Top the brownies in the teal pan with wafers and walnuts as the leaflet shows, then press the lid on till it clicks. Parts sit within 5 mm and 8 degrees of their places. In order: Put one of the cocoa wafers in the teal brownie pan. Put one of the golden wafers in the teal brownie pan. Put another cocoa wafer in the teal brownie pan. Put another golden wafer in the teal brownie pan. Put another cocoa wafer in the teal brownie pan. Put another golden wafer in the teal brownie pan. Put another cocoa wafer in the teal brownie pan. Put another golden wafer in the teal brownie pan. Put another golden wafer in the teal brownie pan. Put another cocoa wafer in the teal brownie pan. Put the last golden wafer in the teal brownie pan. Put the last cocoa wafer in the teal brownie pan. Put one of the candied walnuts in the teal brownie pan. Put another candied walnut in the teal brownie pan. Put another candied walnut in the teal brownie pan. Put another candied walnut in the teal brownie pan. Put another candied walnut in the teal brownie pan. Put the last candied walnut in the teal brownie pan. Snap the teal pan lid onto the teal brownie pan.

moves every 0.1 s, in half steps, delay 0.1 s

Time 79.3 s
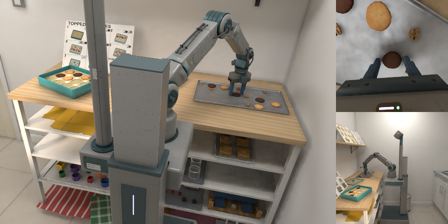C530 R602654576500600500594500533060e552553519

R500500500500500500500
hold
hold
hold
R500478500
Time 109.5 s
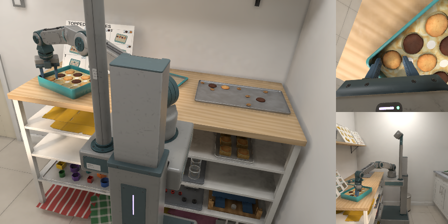C530 R351647576493598516591500540054e425578515

R532432500
R565434505500500500506
R601444512497500499500
R625464514
R638480516496502498500
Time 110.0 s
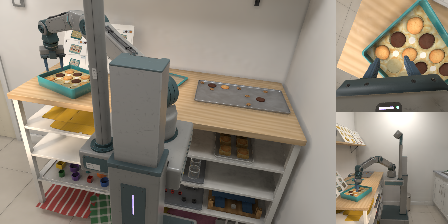C530 R363633577493598516591500540060e434558514

R640488515
R640492515496502498500
R640496515495502498500
R640498515
R640500515496502498500
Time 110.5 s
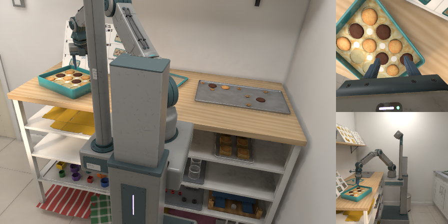C530 R402630582494599513592500539060e460535514

R641500517
R641500517496502498500
R641500517
R641500517496502498500
R641500517496502498500
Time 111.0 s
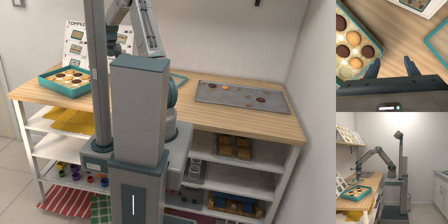C530 R434630585495599511592500538060e474528514

R640500515496502498500
R640500515
R640500515497502499500
R641500517495502498500
R641500517
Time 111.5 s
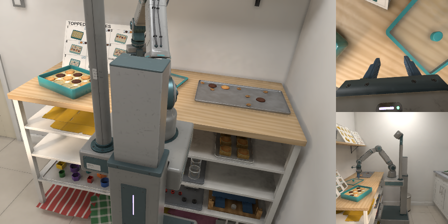C530 R473630590496600508593500537060e494525514

R641500517496502498500
R640502515
R640502515497502499500
R641502517497502499500
R641500517496502498500
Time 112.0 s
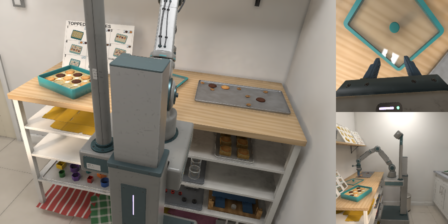C530 R505631594497600506593501536060e506526516

R640502515
R638506516496502498500
R640510515
R638518516
R637526514497502499500
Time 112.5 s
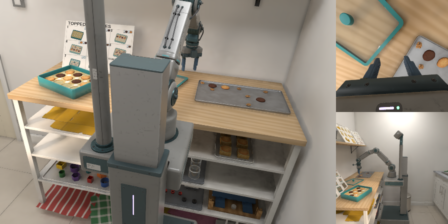C530 R540631598498600502594501534060e521534521

R627540513
R613552512498500497500
R583562508499500498500
R554564506
R528558505
